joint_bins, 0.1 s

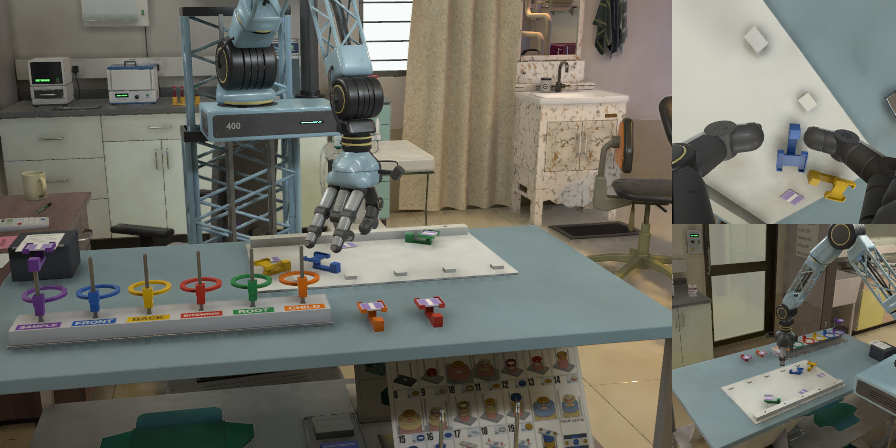R joints -10 41 1 110 -2 28 61, 678 113 86, 2 -1 -100, 66 -75 2, 36, tips 0 -31 157, 30 124 157, 0 29 160, -30 124 157. Torso joints 604. Base. Camera 2092 -330 524, -93 26 -27, 27 96 -1

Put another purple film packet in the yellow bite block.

122 123 126 140 130 121 147 60 128 128 128 128 128 128 128 128 128 128 128 128 128 128 128 128
